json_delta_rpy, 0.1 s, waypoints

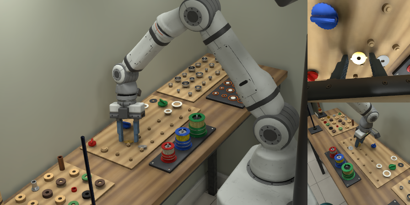R 540 93 24, -15 28 -95, -95 -29 6, 44. Camera -362 1234 994, 49 -71 -50, -84 -53 -7

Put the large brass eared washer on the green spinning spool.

{"arm": {"position": {"x": 0.6, "y": 0.6, "z": -1.2}, "rotation": {"roll": -0.3, "pitch": -0.6, "yaw": -0.2}, "grip": 0.30}}
